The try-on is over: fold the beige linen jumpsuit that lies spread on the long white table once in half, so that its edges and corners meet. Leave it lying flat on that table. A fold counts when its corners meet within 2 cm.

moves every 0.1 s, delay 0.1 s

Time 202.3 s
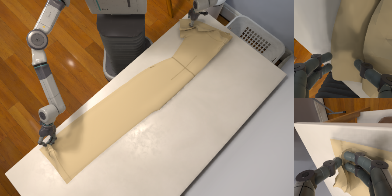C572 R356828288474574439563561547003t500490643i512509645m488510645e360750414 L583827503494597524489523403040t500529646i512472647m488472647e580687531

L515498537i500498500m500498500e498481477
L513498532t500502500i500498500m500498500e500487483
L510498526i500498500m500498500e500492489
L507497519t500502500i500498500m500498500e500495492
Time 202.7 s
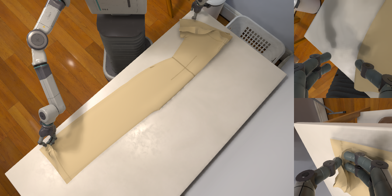C572 R356828288474574439563561547003t500490643i512509645m488510645e361750414 L589827517494597524489523403044t500531646i512470647m488470647e578680523

L504495511501499500500t500502500i500497500m500497500e500495490
L502491507502497500500t500502500e501492484
L500486504503496501500t500503500i500496500m500496500e501486471
L500483503503496501500i500498500m500498500e501483459
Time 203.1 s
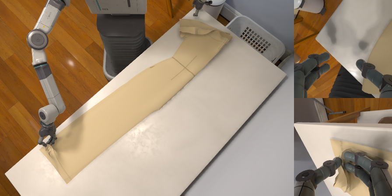C572 R356828288474574439563561547003t500490643i512509645m488510645e361750414 L591824522492596525492525403049t500533646i512467647m488467647e578677519

L500485502502497501500t500504500i500496500m500496500e501486458
L500488501e500490464
R499498501 L499490499500499500500e500492465
L498491497500498500500e500493460
